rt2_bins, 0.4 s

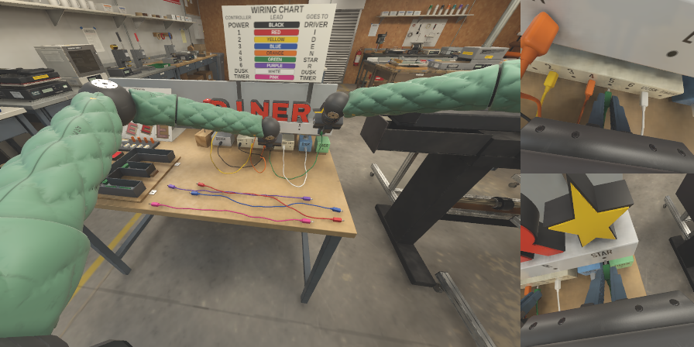R 946 -167 1013, 64 0 -77, 0 -100 0, 12. L 946 70 912, 64 1 -77, 0 -100 -1, 12. Base. Head 8 38. Camera 151 11 1371, 77 11 -63, 14 -99 0

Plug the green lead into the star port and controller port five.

0 135 128 128 128 127 128 255 135 128 128 128 128 128 255 128 128 128 128 128
